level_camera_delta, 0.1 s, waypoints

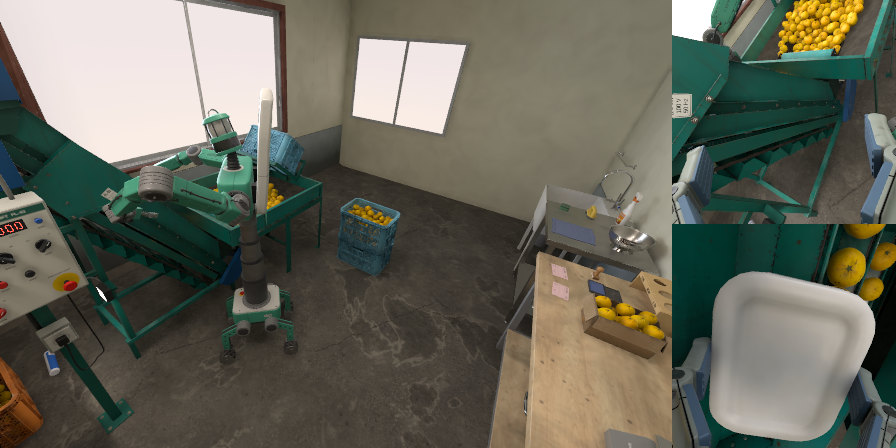R -1199 1003 1695, -9 99 -10, 55 14 83, 106. L -890 735 1178, -18 48 86, 95 30 3, 116. Base. Camera 1045, 4 53 85, 100 -7 0

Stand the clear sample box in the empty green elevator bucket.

R501499500500500500510 L501500499500500500500 B500500500
